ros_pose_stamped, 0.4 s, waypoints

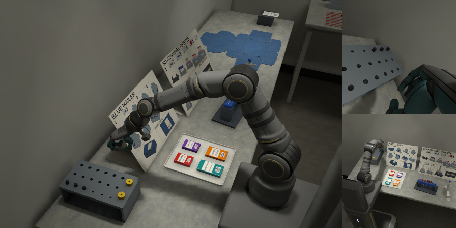R 580 63 165, 1 0 -100, 91 42 1, 10, tips 15 23 90, 14 55 92, 5 36 62. Base. Camera 104 736 991, 30 -72 -63, -92 -40 2
pose: {position: {x: 0.5802, y: 0.0627, z: 0.1647}, orientation: {x: 0.538, y: 0.843, z: 0.002, w: 0.002}}
gripper: {position: 0.0099}
thumb: {thumb_x: 0.0148, thumb_y: 0.0234, thumb_z: 0.0905}
index: {index_x: 0.0144, index_y: 0.0553, index_z: 0.0920}
middle: {middle_x: 0.0052, middle_y: 0.0365, middle_z: 0.0623}
base: {forward: 0.0000, left: 0.0000, turn_left: 0.000}

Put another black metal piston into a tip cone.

pose: {position: {x: 0.6409, y: 0.1984, z: 0.1233}, orientation: {x: 0.462, y: 0.887, z: -0.002, w: 0.000}}
gripper: {position: 0.0102}
thumb: {thumb_x: 0.0148, thumb_y: 0.0235, thumb_z: 0.0905}
index: {index_x: 0.0141, index_y: 0.0553, index_z: 0.0921}
middle: {middle_x: 0.0051, middle_y: 0.0366, middle_z: 0.0625}
